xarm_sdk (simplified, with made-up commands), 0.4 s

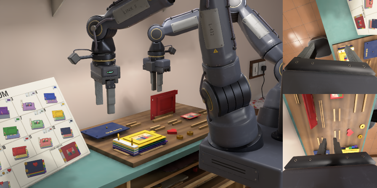R 524 7 178, 1 -2 -100, -100 -1 -1, 20. L 321 430 231, 1 0 -100, 94 -34 1, 96. Base. Camera -524 1078 519, 71 -67 -24, -69 -73 -2
right.set_servo_cartesian([524.5, 6.6, 178.2, -179.3, -1.1, -89.3])
right.set_gripper_position(157)
left.set_servo_cartesian([320.6, 430.4, 230.5, 179.6, -0.1, 70.1])
left.set_gripper_position(741)
base.move(0.0, 0.0, 0.0)

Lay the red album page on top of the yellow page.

right.set_servo_cartesian([585.2, -84.2, 183.2, -179.2, -0.1, -89.5])
left.set_servo_cartesian([320.7, 430.2, 230.5, 179.6, -0.2, 70.1])
base.move(0.1, 0.0, 0.0)
